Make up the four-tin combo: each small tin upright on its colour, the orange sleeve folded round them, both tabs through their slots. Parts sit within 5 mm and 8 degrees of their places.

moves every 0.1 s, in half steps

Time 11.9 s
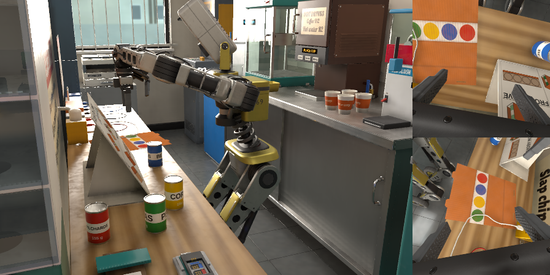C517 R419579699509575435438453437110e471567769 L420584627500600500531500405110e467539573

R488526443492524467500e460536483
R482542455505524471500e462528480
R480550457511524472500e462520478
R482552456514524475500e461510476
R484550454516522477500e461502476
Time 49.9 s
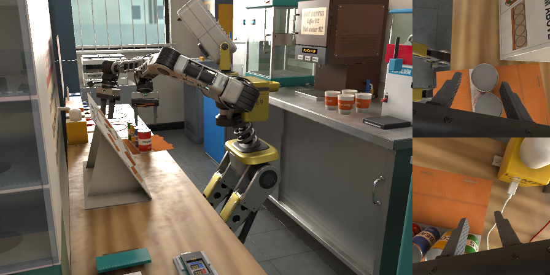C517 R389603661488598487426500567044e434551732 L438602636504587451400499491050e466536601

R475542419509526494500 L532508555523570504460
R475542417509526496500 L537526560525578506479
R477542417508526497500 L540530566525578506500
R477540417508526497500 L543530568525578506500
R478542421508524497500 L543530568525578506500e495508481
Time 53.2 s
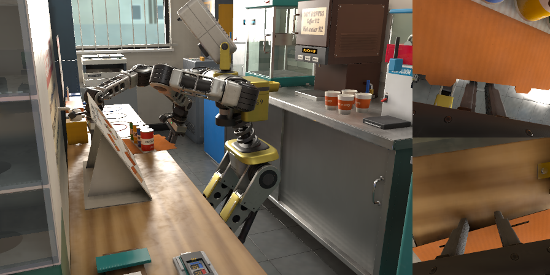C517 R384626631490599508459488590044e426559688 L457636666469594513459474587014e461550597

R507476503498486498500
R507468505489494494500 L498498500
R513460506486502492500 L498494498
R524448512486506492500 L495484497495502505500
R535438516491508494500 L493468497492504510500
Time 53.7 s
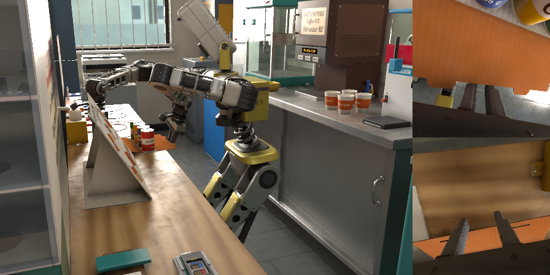C517 R387617633493600500455497589044e426554695 L457635666468594512460475588014e461548597

R544432521498506490500 L489446496486506515500
R549434524505502485500 L482430491483508517500
R556438527509500480500 L471434487481510518500
R562442529512500476500 L465446484481508520500e520454509
R566450531513500471500 L460458483481508520500e518462509
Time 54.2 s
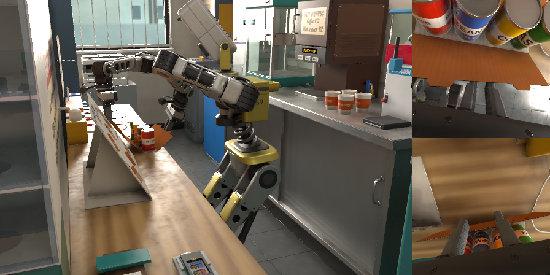C517 R400599639507600504457500590044e428546702 L451619663454589501469483594014e465537600

R569460532514500467500 L460468483481508520500e514472508
R567472533516500465500 L465480484483508517500e513480514
R565480531518500464500e504490497 L471490487483508517500
R562490529518500464500e506484497 L476494490483508517500
R560498526516500467500e504488497 L480496491484508515500e501504514
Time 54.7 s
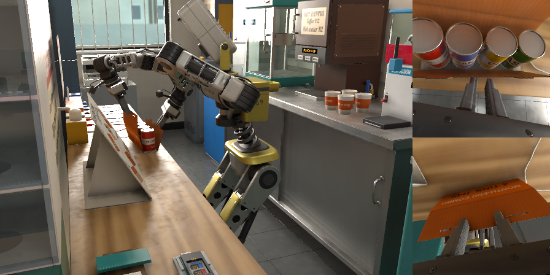C517 R418592648537591518457500590044e429543703 L443614659440580491478494597014e469531604

R555508525516500467500e501496496 L484498493488506512500e493514505
R549514522515500469500e499500496 L489500494492504510500e492514503
R529510513509500480500e500500498 L493500497495502507500e497508505
hold
hold
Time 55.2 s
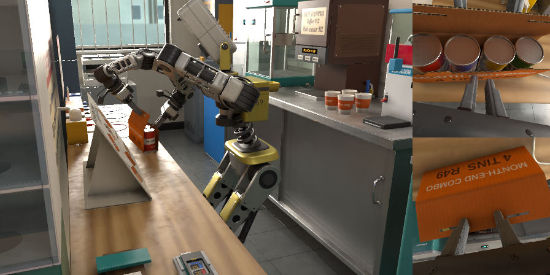C517 R428594652555579526457500590044e429542702 L440614658434574488482500598014e467534605

hold
hold
R500502502
hold
R507508505502500498500 L498500498
R524522512503500493500 L493500497e494508491
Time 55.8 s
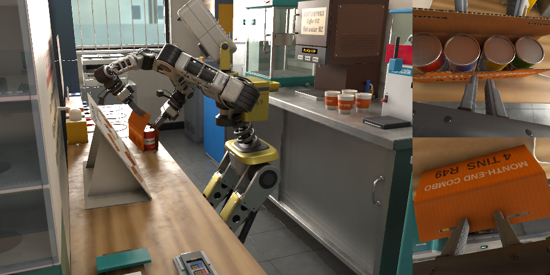C517 R429595653556579527457500590044e429543702 L440614658434574488482500598014e467534605

R535532516503498493500 L491500496e492516487
R529534513501498496500 Le490518488
R518528509 L498502498
R511520506
R507514503
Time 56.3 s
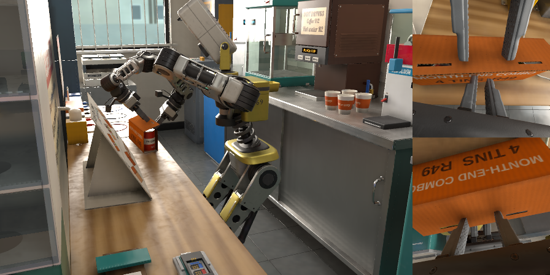C517 R435602656558577528456500590044e428545706 L439614657434574488482500598014e466536603

L498500500
hold
hold
R502504502
R502508502
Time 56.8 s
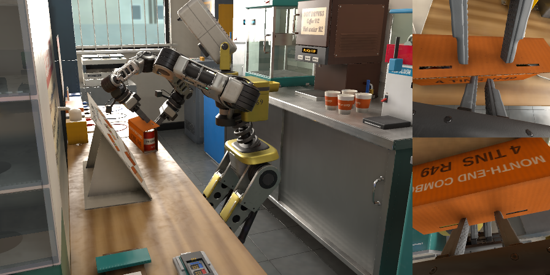C517 R435603656558577528456500590044e428546706 L439614657434574488482500598014e466537603

R502512502 L500500500
R502512502
R500514500
R500512500
R500508500
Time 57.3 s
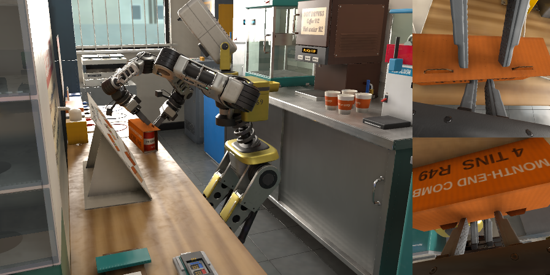C517 R435605656558577528456500590044e428547706 L439614657434574488482500598014e466536603

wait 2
R496484499 L502496502
R489462498500500500536 L505490503
R479448496 L505486503
R469450495 L502486502
R464452494e507478481 L500490500
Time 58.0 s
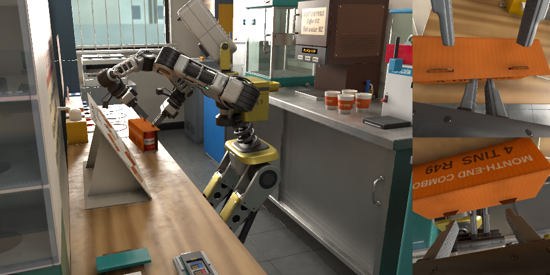C517 R431596655558577528456500590080e428544705 L440612658434574488482500598014e466535602

R465452496e512466476 L504494499
R469456495e512468476 L519494505
R473464497e510474478 L534488508500500500540
R484480499e507484484 L538468499498502500540
L536446483500500500540
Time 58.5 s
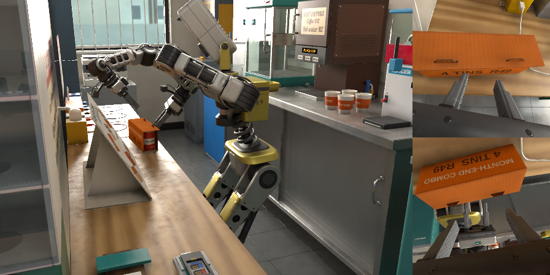C517 R423586654558577528456500590080e431537699 L446608659434574488482500598054e467533603

R500498500 L526442477500500500526
L518454478
L510476488
L503492495
hold
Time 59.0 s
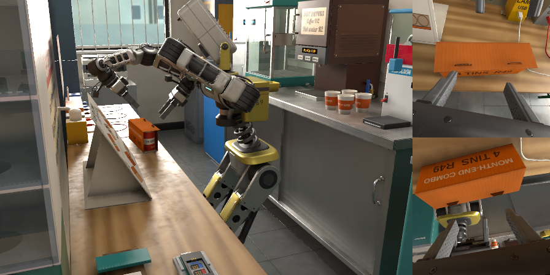C517 R423586654558576528456500590080e431537699 L450598654434574488482500598080e470528597

hold
R488484514e515468493 L506482489
R475466529e531440482 L512464476
R471456532e539432469 L518448464
R474462527e540444460 L520442462
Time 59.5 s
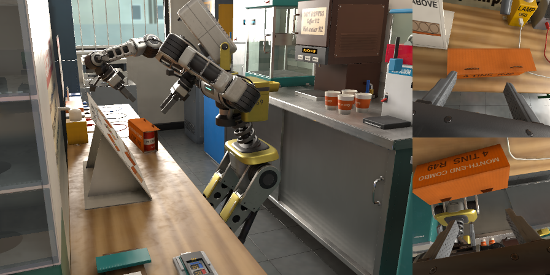C517 R419579660558576528456500590080e436527695 L453589649434574488482500598080e472524591

R485478517e525466471 L516450467
R495492505 L512464474
L506480487
hold
hold
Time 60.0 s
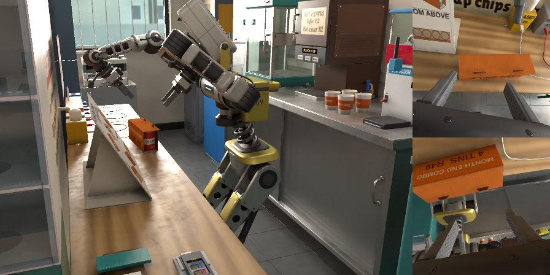C517 R417577661558576528456500590080e440523691 L455583644434574488482500598080e476521584

hold
hold
hold
hold
hold
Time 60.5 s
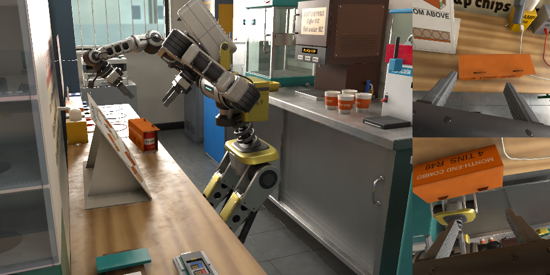C517 R417577661558576528456500590080e440523691 L455583644434574488482500598080e476521584

hold
hold
hold
hold
hold
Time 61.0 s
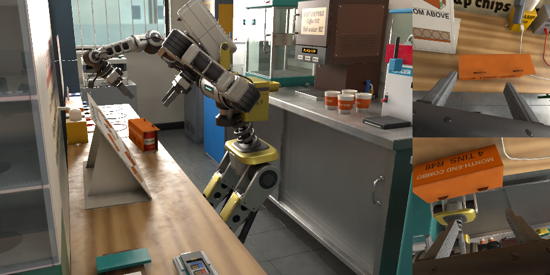C517 R417577661558576528456500590080e440523691 L455583644434574488482500598080e476521584

done
